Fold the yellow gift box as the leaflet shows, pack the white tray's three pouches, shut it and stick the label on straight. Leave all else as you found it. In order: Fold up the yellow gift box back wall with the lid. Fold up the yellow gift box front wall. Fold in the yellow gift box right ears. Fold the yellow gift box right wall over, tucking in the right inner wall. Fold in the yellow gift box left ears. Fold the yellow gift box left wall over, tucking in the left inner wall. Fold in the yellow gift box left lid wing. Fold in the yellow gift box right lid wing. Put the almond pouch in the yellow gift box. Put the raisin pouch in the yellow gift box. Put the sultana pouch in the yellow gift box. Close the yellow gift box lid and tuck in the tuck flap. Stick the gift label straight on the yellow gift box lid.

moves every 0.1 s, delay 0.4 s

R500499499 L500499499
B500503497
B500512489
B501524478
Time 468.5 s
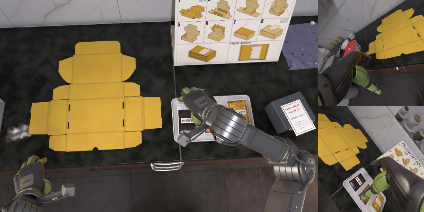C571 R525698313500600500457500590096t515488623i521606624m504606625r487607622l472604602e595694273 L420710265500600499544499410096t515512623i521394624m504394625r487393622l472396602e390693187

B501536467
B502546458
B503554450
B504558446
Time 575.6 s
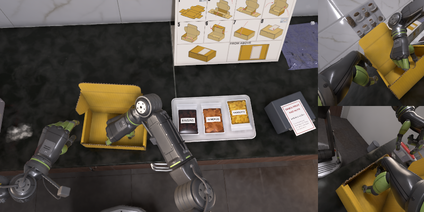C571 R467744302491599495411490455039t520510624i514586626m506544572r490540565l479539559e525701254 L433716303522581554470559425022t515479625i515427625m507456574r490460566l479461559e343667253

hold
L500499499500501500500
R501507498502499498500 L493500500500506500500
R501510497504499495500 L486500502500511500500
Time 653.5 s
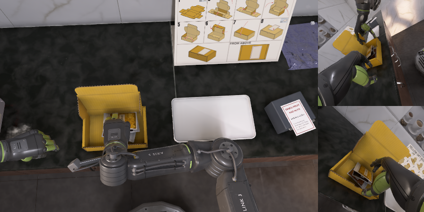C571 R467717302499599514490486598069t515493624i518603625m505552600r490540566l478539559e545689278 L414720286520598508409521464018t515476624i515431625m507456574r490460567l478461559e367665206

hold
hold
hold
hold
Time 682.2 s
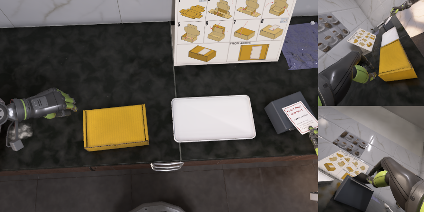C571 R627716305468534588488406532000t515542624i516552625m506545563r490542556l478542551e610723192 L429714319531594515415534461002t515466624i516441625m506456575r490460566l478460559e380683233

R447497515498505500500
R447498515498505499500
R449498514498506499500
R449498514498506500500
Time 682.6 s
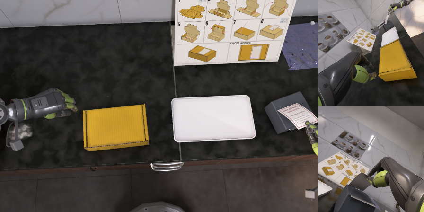C571 R611712310473537589490407536000t515542624i516552625m506545563r490542556l478542551e607725189 L429714319531594514415534461002t515466624i516441625m506456575r490460566l478460559e380683233

R448497515498505500500
R449497515498505499500
R449498515498505499500
R449498513498505499500e496505532
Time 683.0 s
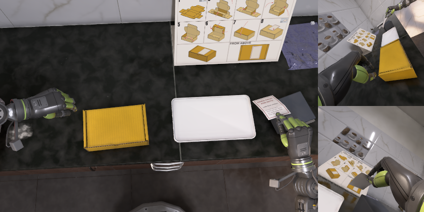C571 R592711316480540590492408539000t515542624i516552625m506545563r490542556l478542551e605727191 L429714319531594514415534461002t515466624i516441625m506456575r490460566l478460559e380683233

R449497510498504500500
R448498503
R447499497
R447499493500500500500e470516516
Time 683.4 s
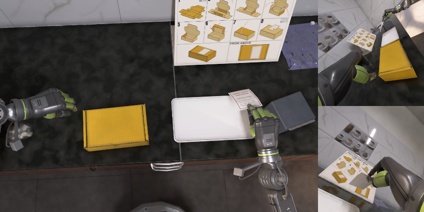C571 R569711323487543590494410542000t515542624i516552625m506545563r490542556l478542551e604729203 L429714319531594514415534461002t515466624i516441625m506456575r490460566l478460559e380683233

R448499493
R448499493
R448499493
R450500488501500500500e459513503
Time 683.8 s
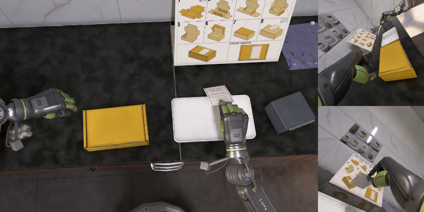C571 R543711324490544589496410544000t515542624i516552625m506545563r490542556l478542551e593736212 L429714319531594515415535461002t515466624i516441625m506456575r490460566l478460559e380683233

R451503482502500500500e461511495
R453503478503499500500e471507498
R452503478503499501500e482502509
R453503479502500501500e487498518
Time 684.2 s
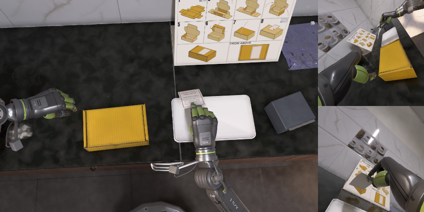C571 R520711320491543590496410543000t515542624i516552625m506545563r490542556l478542551e575743215 L429714319531594514415535461002t515466624i516441625m506456575r490460566l478460559e380683233

R453504479502500500500e484497520
R453504479503500500500e475500512
R452503478503499501500e466502502
R452503478502499501500e462502496
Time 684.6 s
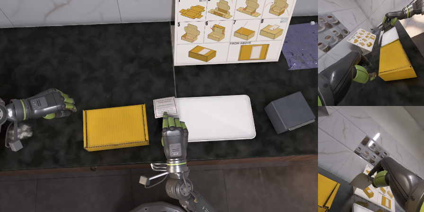C571 R501712312490540591496408540000t515542624i516552625m506545563r490542556l478542551e564744218 L429714319531594515415535461002t515466624i516441625m506456575r490460566l478460559e380683233

R455503479502499500500e466498501
R473501487e481497505
R493499496t502509497r500501499
R502500500500500500500
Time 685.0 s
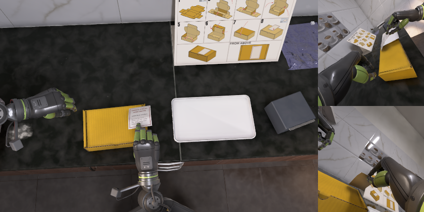C571 R480714303490536593496407536000t515542624i516552625m506545563r490542556l478542551e551744220 L429714319531594514415535461002t515466624i516441625m506456575r490460566l478460559e380683233

hold
hold
hold
hold
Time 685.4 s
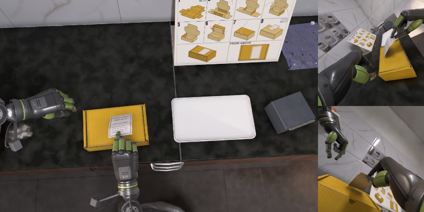C571 R470715299490534593496406534000t515542624i516552625m506545563r490542556l478542551e546744221 L429714319531594514415535461002t515466624i516441625m506456575r490460566l478460559e380683233

hold
R502500499
hold
hold
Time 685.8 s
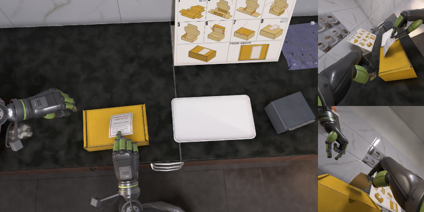C571 R470715299490534593496406534000t515542624i516553625m506545563r490543556l478542551e546744221 L429714319531594515415535461002t515466624i516441625m506456575r490460566l478460559e380683233

hold
R499513499500502500500 L523501502498500504500
R497527499500503500500 L544503505496500509500
R498528499500503500500 L554503506496500510500
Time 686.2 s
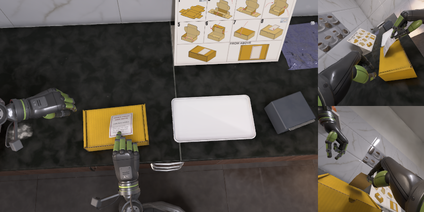C571 R471715299490534593496406534000t515542624i516553625m506545563r490543556l478542551e547744221 L429714319531594515415535461002t515466624i516441625m506456575r490460566l478460559e380683233

R501520500 L552503506496500510500e520490527
R501511499 L552503505496500510500e524489529
L548502505496500509500e526488528
L530501502498500506500e518494518
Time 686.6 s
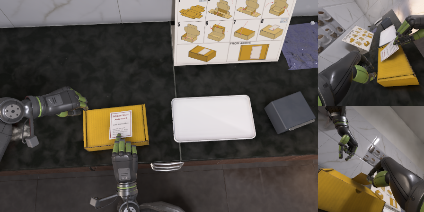C571 R470725299493534594497406534000t515542624i516553625m506545563r490543556l478542551e546744220 L446717321520598509411522459002t515466624i516441625m506456575r490460566l478460559e385682240

Le506498506
L501499498
hold
hold
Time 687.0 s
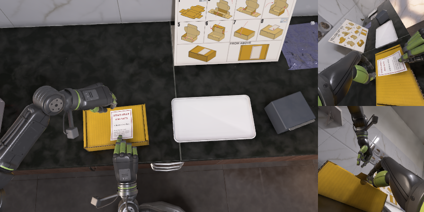C571 R470727299493534594497406534000t515542624i516553625m506545563r490543556l478542551e546744220 L461718323509600504410510459002t515466624i516441625m506456575r490460566l478460559e394678251

hold
hold
R502498500
hold
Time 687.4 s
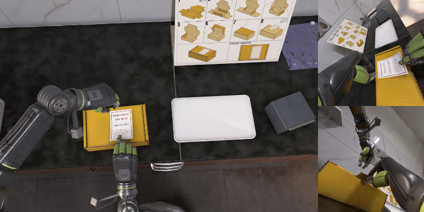C571 R469727299493534594497406534000t515542624i516553625m506545563r490543556l478542551e546744220 L461718323509599505410510458002t515466624i516441625m506456575r490460566l478460559e394678250

hold
R501499499
hold
L507508501
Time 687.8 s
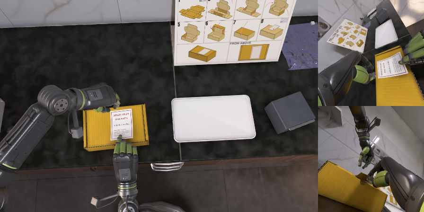C571 R470727299493534594497406534000t515542624i516553625m506545563r490543556l478542551e546744220 L461718323509599505410510459002t515466624i516441625m506456575r490460566l478460559e394678251

L517524503
L518531503
L510526501
L503516499
L501507498500500500500
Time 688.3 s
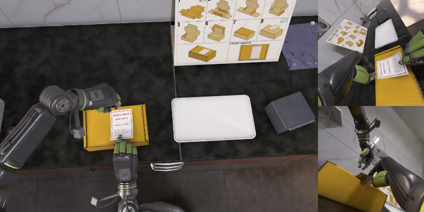C571 R470727299493534594497406534000t515542624i516553625m506545563r490543556l478542551e546744220 L465725324509599504410510459002t515466624i516441625m506456575r490460566l478460559e396680252

hold
hold
Rt502507498i501493498 Lt500502501
Rt501502499i501498499
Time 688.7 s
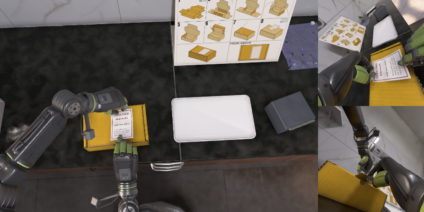C571 R470727299493534594497406534000t515542624i516552625m506545563r490543556l478542551e546744220 L466729324510599505410511458001t515464624i516441625m506456575r490460566l478460559e398683252

Rt500499500i500501500 Lt500503501
Rt500497500i500503500
Rt500495500i499505500
Rt500488500i499511500m500499505r500498504l500499504
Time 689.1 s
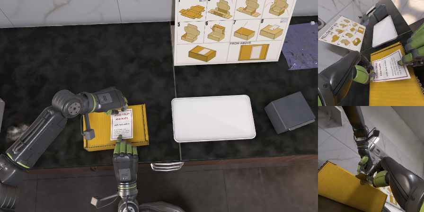C571 R470727299493534594497406534000t516542624i516553625m506545563r490543556l478542551e546744220 L466729324510599505410511458001t515465624i516441625m506456575r490460566l478460559e398683253

Rt500487500m500499504r500499504l500499503 Lt500504501
Rt500488500m500499508r500498507l501498506
R501499499t500491500i499502500l500500503 Lt499504502
Rt499491501m500501504r500500504l500500503
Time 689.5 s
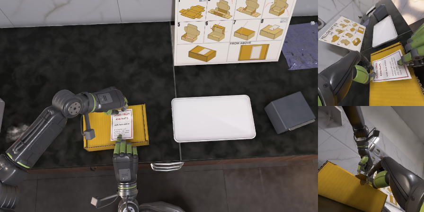C571 R470727299493534594497406534001t515535624i516558625m506544564r490542556l478541551e546744220 L466729324510599505410511458001t515465624i516441625m506456575r490460566l478460559e398683253

Rm500500502r500500502l500500502
Rm500500502r500500502
Rt499492501r500500502 Lt499505501
R501501499m500500502l500500501
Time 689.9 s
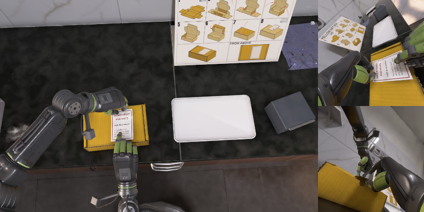C571 R470726299493534594497406534009t516530623i515565625m506543572r490540563l478540557e546744220 L467729324510599505410511458001t515465625i516441625m506456575r490460566l478460559e398683253

R501501496t499492502r500500501
R503500484
R504499472499499500500t499494501l501499501 L500508498
R504494480493499500500t500504499i501495499m500500499r500500499l501499500e503502486 Lt497506501
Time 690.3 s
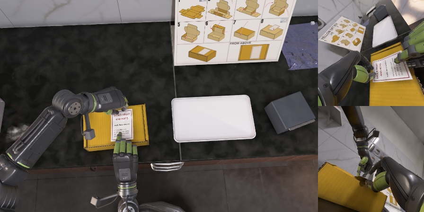C571 R470726299493534594497406534010t515529623i515565625m506543573r490541566l478540558e546744220 L467729324510599505410511459001t515465625i516441625m506456575r490460566l478460559e398683253

R504487497487499499500t500510498i501491498m500500497r500500497l501500498e498499498 Lt496506501
R503484508485498499500t501513497i501490497e495497510 Lt497507501
R502485511485498499500t500502501i500502501m500500501r500500501l500500501e494496517
R501488514487498499500t500498501i499503501r500500502e493494523 Lt497508501
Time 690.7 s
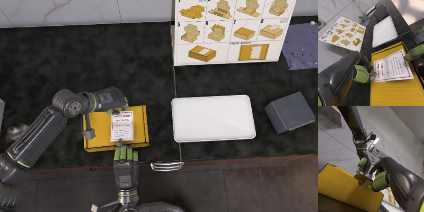C571 R471725292493538592497408538013t515525625i515564625m507543574r490540566l479539559e547745215 L467729324510599505410511459001t516464624i516441625m506456575r490460566l478460559e398683253

R500491519489498499500t500496502i499506502e495492529 Lt497508501
R498497529494499499500r500500501e500489535
R496504536t500499500e505485540 Lt497509502
R498511526e507490525
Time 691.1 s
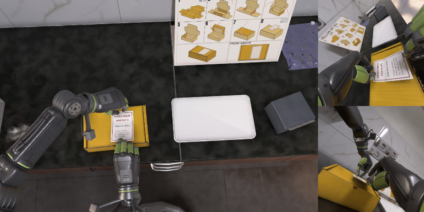C571 R471719297491559581494419558004t515533624i516560625m507543574r490540566l479539559e545743222 L467729324510599505410511459001t515464624i516441625m506456575r490460566l478460559e398683253

R500516510e506498507
R501518501 Lt496509502
R501517501
R501511501
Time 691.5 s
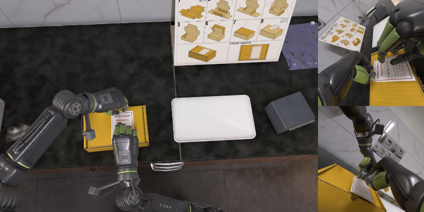C571 R470722309491561578493421561006t515532624i515562625m507543574r490540566l479539559e546738236 L467729324510599505410511459002t516465624i516441625m506456575r490460566l478460559e398683253

R501506499
R502502493t499495501
R502501485t499494502 Lt496510502
R503501481t499493502
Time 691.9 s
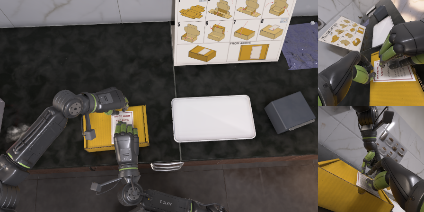C571 R470728309491561579493421561002t516535623i515562625m507543574r490540566l479539559e547739235 L467729324510599505410511459002t515465624i516441625m506456575r490460566l478460559e398683253

R503501481t499492502 L498507498
R502501488t499492502 L499507491
Rt499491502 L499508484t496510503
Rt499491502 L500507479t499511503
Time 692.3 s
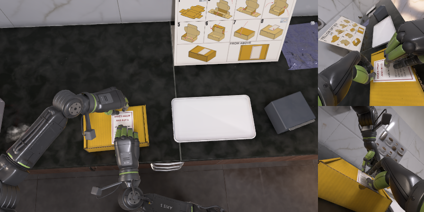C571 R471728304491561579493421561002t515535623i515562625m507543574r490540566l479539559e548741232 L467729324510599505410511459002t515465624i516441625m506456575r490460566l478460559e398683253

Rt499490502 L500507477t503512503
L501508476t506512503e488500489
Rt500489502 L501508478t509511503e489499490
L500508485t510511503
